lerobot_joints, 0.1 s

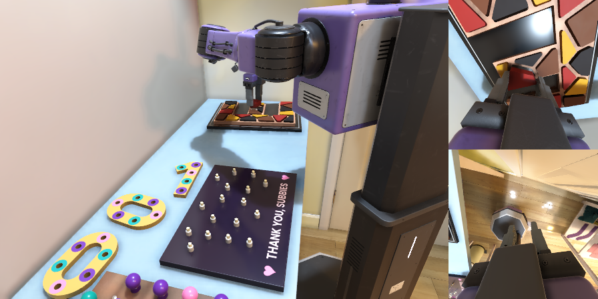R joints 163 0 -21 134 20 -35 -9, 353 -349 143, 0 0 -100, -21 -98 0, 33. L joints 90 14 75 68 -57 -90 -71, 578 47 63, 0 0 -100, -50 87 0, 57. Torso joints 741. Base. Camera -458 569 473, 82 -29 -49, -37 -93 -6
{"right_j1.pos": 163.1, "right_j2.pos": 0.2, "right_j3.pos": -20.6, "right_j4.pos": 134.3, "right_j5.pos": 20.3, "right_j6.pos": -34.8, "right_j7.pos": -8.6, "right_grip.pos": 35, "left_j1.pos": 90.2, "left_j2.pos": 14.0, "left_j3.pos": 74.6, "left_j4.pos": 67.7, "left_j5.pos": -57.3, "left_j6.pos": -90.4, "left_j7.pos": -70.5, "left_grip.pos": 60, "t1.pos": 741.3, "forward.pos": 0.0, "left.pos": 0.0, "turn_left.pos": 0.0}

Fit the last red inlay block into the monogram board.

{"right_j1.pos": 163.1, "right_j2.pos": 0.2, "right_j3.pos": -20.6, "right_j4.pos": 134.3, "right_j5.pos": 20.3, "right_j6.pos": -34.8, "right_j7.pos": -8.6, "right_grip.pos": 35, "left_j1.pos": 89.6, "left_j2.pos": 13.8, "left_j3.pos": 74.4, "left_j4.pos": 67.3, "left_j5.pos": -57.9, "left_j6.pos": -89.7, "left_j7.pos": -70.9, "left_grip.pos": 50, "t1.pos": 741.3, "forward.pos": 0.0, "left.pos": 0.0, "turn_left.pos": 0.0}
